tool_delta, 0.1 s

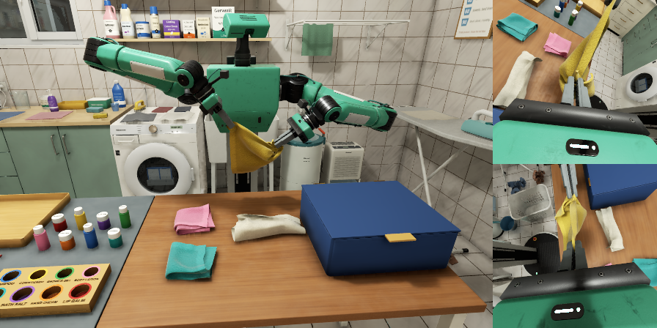R -55 259 969, 60 80 6, 9 0 -100, 3. L 110 332 977, -81 58 -7, -24 -22 95, 5. Base. Camera 1391, 0 39 92, 100 0 0

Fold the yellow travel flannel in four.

R511497485500491501501 L499502515497510511499 B500500500
